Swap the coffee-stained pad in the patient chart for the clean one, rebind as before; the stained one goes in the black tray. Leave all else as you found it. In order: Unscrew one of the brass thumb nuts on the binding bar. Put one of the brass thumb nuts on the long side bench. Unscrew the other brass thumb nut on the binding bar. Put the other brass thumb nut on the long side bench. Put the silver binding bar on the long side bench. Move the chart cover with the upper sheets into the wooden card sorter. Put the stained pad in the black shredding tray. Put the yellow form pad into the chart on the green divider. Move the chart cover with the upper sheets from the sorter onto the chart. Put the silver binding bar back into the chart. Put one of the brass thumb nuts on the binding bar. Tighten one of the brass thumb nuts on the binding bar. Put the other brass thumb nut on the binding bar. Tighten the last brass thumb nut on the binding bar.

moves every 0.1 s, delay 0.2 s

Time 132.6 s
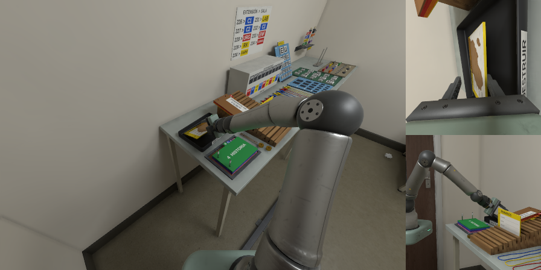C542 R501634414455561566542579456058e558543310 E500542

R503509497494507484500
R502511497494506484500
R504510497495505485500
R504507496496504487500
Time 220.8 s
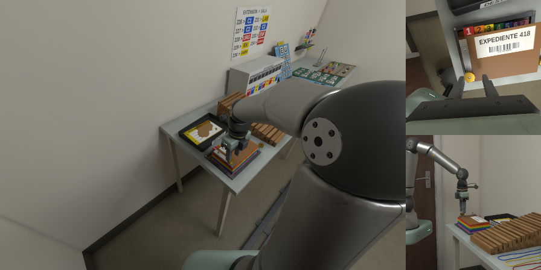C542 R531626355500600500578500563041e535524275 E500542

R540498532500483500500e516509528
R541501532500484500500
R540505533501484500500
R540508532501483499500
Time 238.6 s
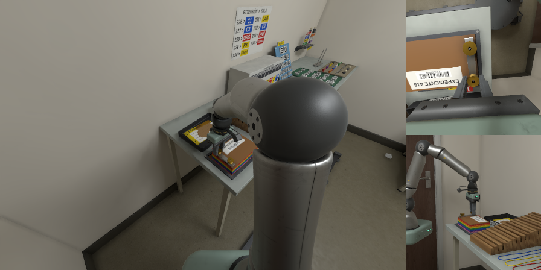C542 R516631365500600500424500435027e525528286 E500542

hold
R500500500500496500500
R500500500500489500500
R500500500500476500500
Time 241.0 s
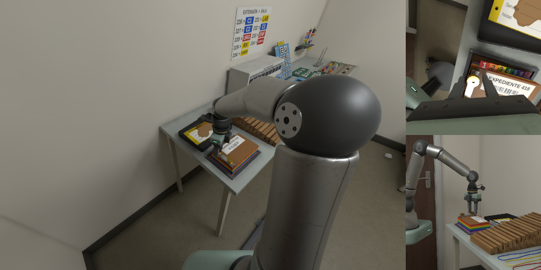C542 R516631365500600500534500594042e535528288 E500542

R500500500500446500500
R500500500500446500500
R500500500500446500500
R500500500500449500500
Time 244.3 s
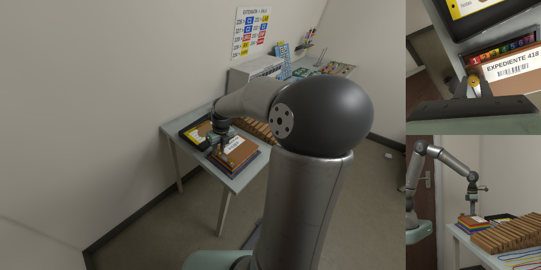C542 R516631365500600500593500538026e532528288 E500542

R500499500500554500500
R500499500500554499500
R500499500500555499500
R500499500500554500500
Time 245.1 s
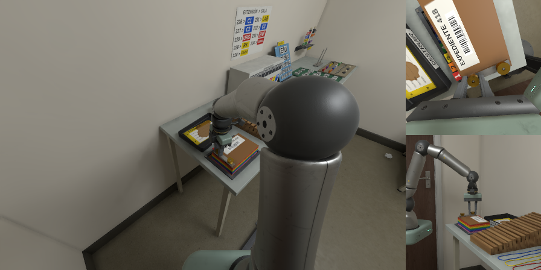C542 R516631365500600500528500404026e528528287 E500542

R500499500500551500500
R500499500500546500500
R500499500500535500500
R500499500500520500500
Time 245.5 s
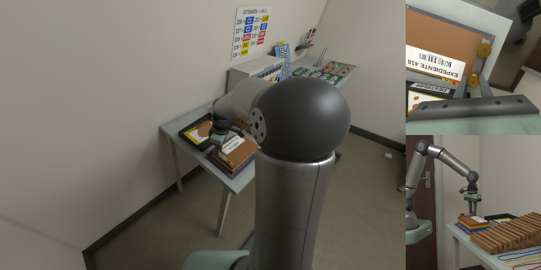C542 R516631365500600500450500414026e525528287 E500542

R500499500500509500515
R500499500500503500500
hold
hold
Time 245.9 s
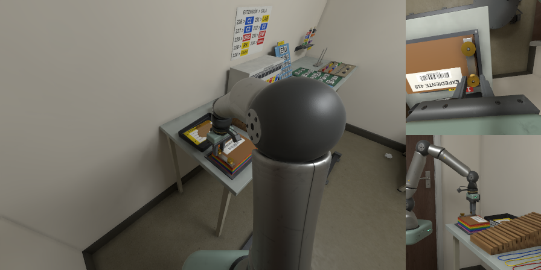C542 R516631365500600500422500437041e524528287 E500542

R500500500500496500500
R500500500500488500500
R500500500500476500500
R500500500500462500500
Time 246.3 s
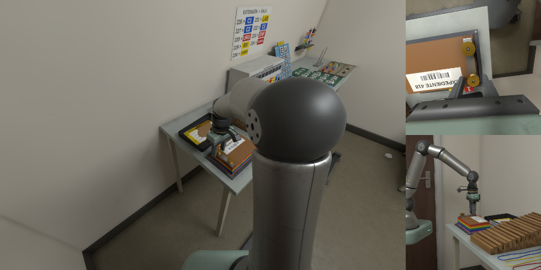C542 R516631365500600500423500436041e524528287 E500542

R500500500500452500500
R500500500500448500500
R500500500500447500500
R500500500500446500500
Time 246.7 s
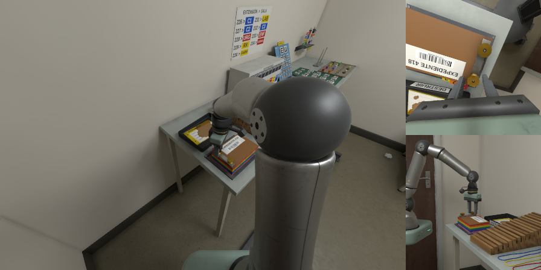C542 R516631365500600500468500405041e526528287 E500542

R500500500500446500500
R500500500500446500500
R500500500500446500500
R501500500500446500500
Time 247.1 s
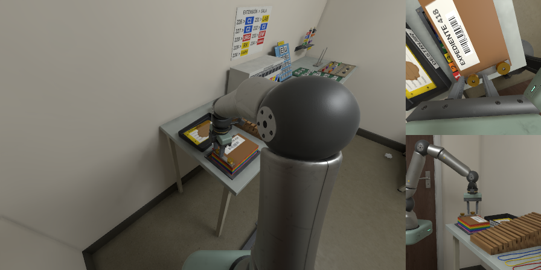C542 R516631365500600500538500408041e528528287 E500542

R500500500500446500500
R500500500500446500500
R500500500500446500500
R500500500500446499500
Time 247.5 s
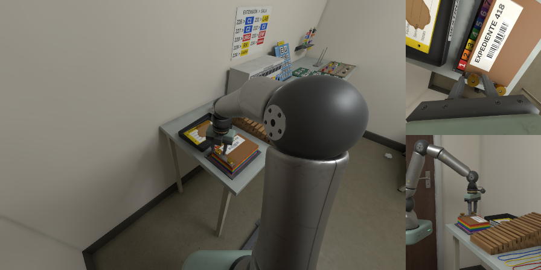C542 R516631365500600500594500467041e530528287 E500542

R500500500500446499500
R500500500500446500500
R500500500500446500500
R500500500500446500500
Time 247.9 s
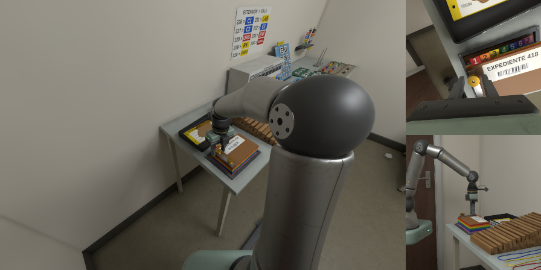C542 R516631365500600500588500548041e533528288 E500542

R500500500499446500500
R500500500500446500500
R500500500500446500500
R500500500500446500500
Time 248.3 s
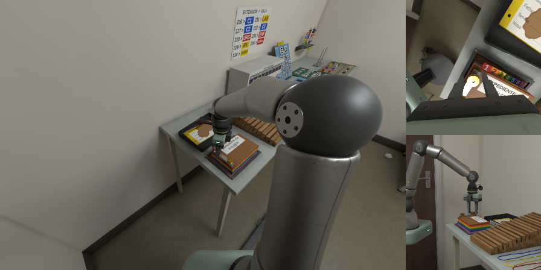C542 R516631365500600500524500597041e535528289 E500542

R500501500500446500500
R500500500500446500500
R500500500500449500500
R500500500500454500500
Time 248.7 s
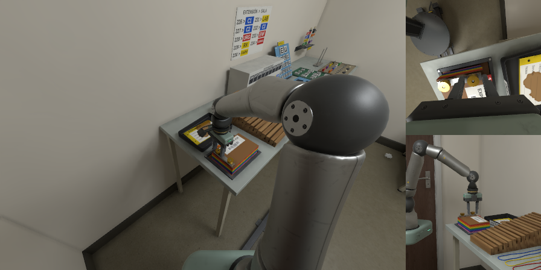C542 R516631365500600500436500577041e537528289 E500542

R500500500500465500500
R500501500500480500500
R500501500500491500500
hold
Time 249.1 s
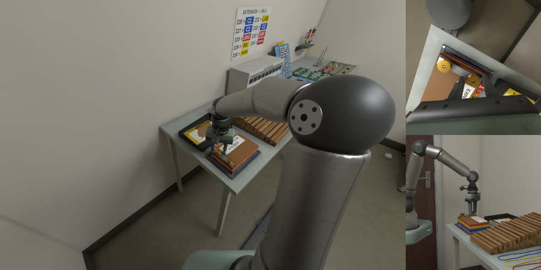C542 R516631365500600500403500524041e540529290 E500542

hold
R500500500500500500460
hold
hold
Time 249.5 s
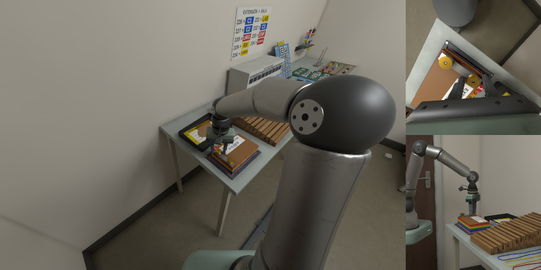C542 R516631365500600500401500511041e540529290 E500542

hold
R500500500500502500500
R500500500500508500500
R500500500500517500500
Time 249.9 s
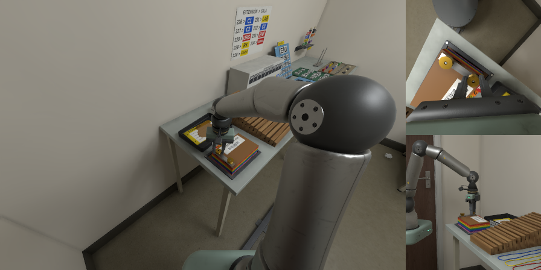C542 R516631365500600500401500511027e540529290 E500542

R500500500500531500500
R500500500500544500500
R500500500500550500500
R500500500500553500500
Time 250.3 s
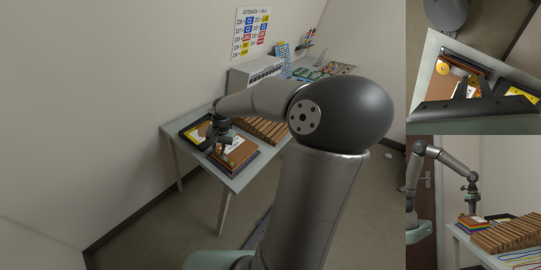C542 R516631365500600500407500538027e539529290 E500542

R500500500500554500500
R500500500500554500500
R500500500500554500500
R500500500500554500500
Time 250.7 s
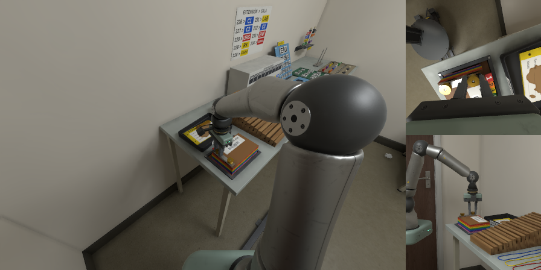C542 R516631365500600500463500593027e536528289 E500542

R500500500500554500500
R500499500500554500500
R500499500500554500500
R500499500500554500500
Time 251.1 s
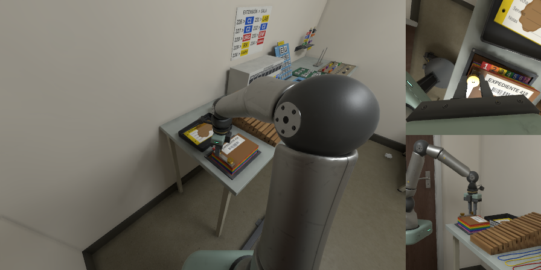C542 R516631365500600500534500594027e534528288 E500542

R500499501500554500500
R500499501500554500500
R500499500500554499500
R500499500500554499500
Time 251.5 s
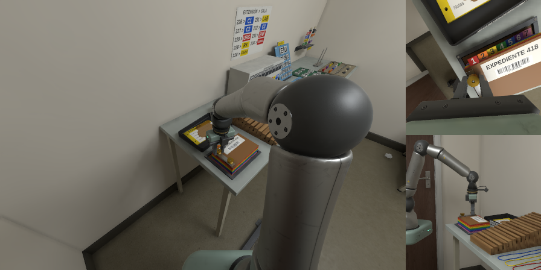C542 R516631365500600500593500538027e532528288 E500542

R500499500500554500500
R500499500500554500500
R500499500500554500500
R500499500500554500500
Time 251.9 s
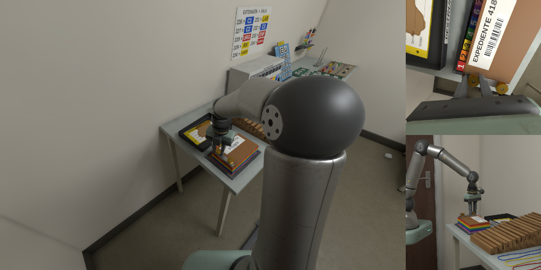C542 R516631365500600500585500447027e529528287 E500542

R500499500500554500500
R500499500500554500500
R500499500500554500500
R500499500500554500500
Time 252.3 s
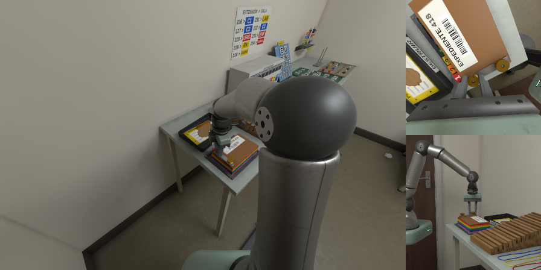C542 R516632365500600500528500404027e527528287 E500542

R500499500500549500500
R500499500500542500500
R500499500500528500500
R500499500500514500515
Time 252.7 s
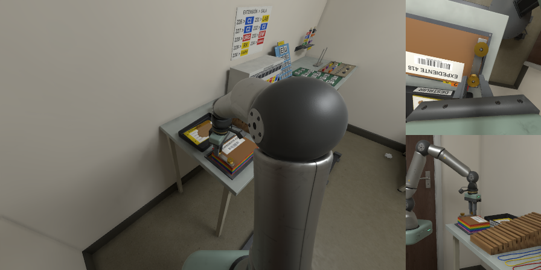C542 R516632365500600500449500414027e525528287 E500542

R500499500500505500500
hold
hold
R500500499500499500500
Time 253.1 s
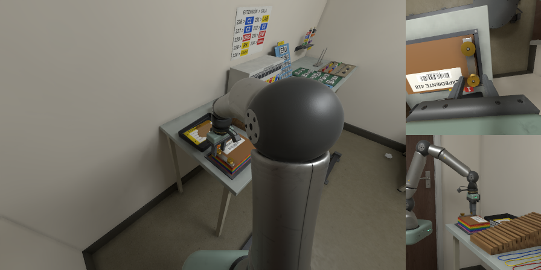C542 R516631365500600500422500438042e524528287 E500542

R500500499500492500500
R500500500500483500500
R500500500500469500500
R501500500500456500500
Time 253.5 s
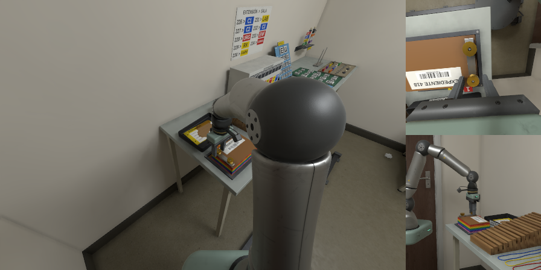C542 R516631365500600500428500431042e524528287 E500542

R501500500500450500500
R500500500500447500500
R499500500500446500500
R500500500500446500500
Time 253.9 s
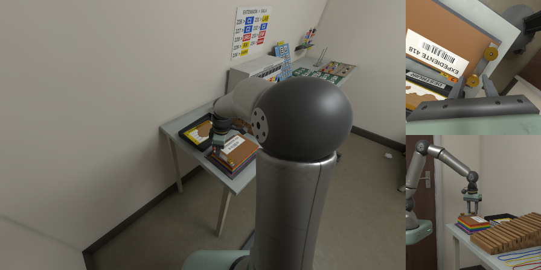C542 R516631365500600500487500401042e526528287 E500542

R500500500500446500500
R500500500500446500500
R500500500500446500500
R500500500500446500500
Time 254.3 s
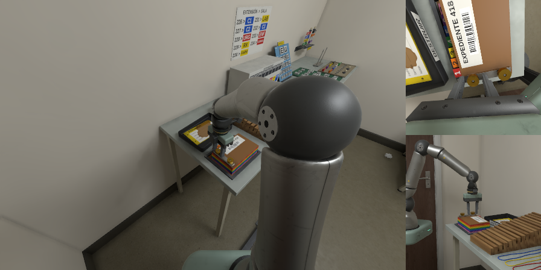C542 R516631365500600500565500424042e528528287 E500542

R500500500500446500500
R500500500500446499500
R500500500500446499500
R500500500499446500500
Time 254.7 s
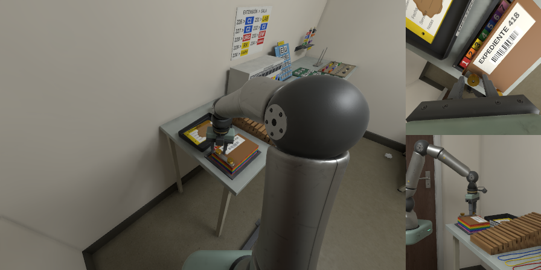C542 R516631365500600500600500497042e531528287 E500542

R501500500499446500500
R500500500500446500500
R500500500500446500500
R500500500500446500500
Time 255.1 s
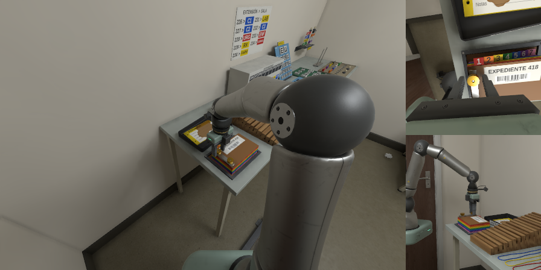C542 R516631365500600500569500572042e533528288 E500542

R500500500500446500500
R500500500500446500500
R500500500500446500500
R500500500500446500500
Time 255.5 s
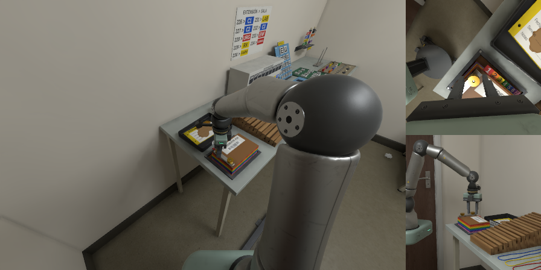C542 R516631365500600500493500600042e535528289 E500542

R500500500500446500500
R500500500500448500500
R500500500500452500500
R500501500500458500500
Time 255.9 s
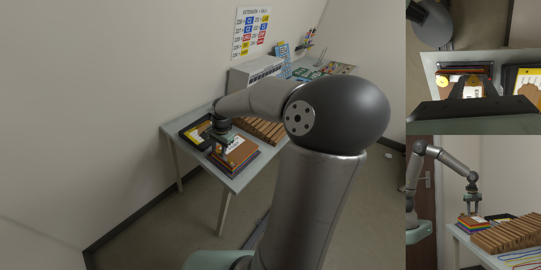C542 R516631365500600500421500562042e538528289 E500542

R500501500500472500500e508501503
R500501500500487500500
R501500500500495500500
R500500500
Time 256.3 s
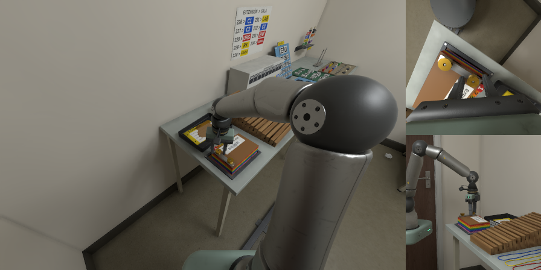C542 R516632365501600500401500515042e541529290 E500542

hold
hold
R500500500500500500460
hold
hold
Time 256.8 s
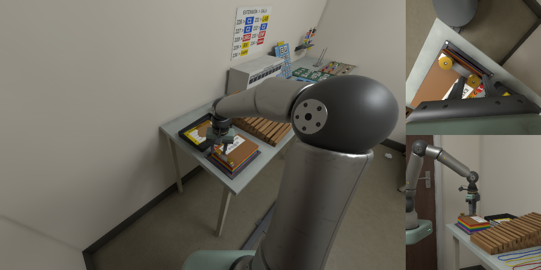C542 R516632365501600500401500511042e541529290 E500542

hold
R500500500500505500500
R500500500500512500500
R500500500500524500500
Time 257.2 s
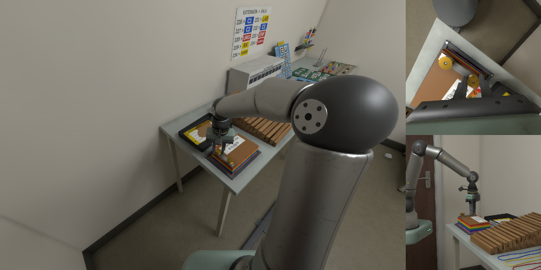C542 R516632365500600500401500512027e541529290 E500542

R500500500500538500500
R500500500500548501500
R500500500500552501500
R500500500500553500500
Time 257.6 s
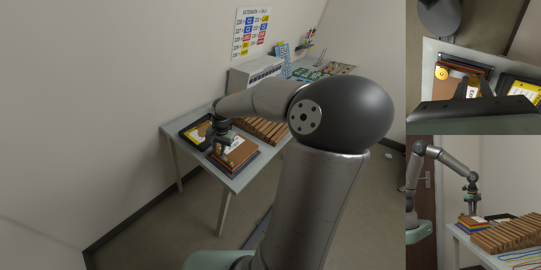C542 R516632365500600500416500554027e540529290 E500542

R500500500500554500500
R500500500500555500500
R500500500500554500500
R500500500500554500500
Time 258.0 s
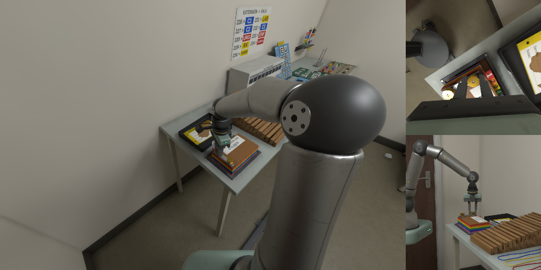C542 R516632365500600500483500599027e537528289 E500542

R500499500500554500500
R500499500500554500500
R500499500500554500500
R500499500500554500500
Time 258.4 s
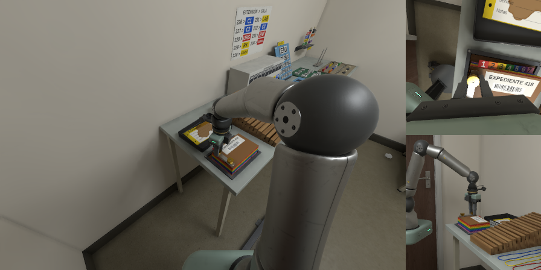C542 R516632365500600500553500585027e534528289 E500542

R500499500500555500500
R500499500500555500500
R500499500500554500500
R500499500500554500500
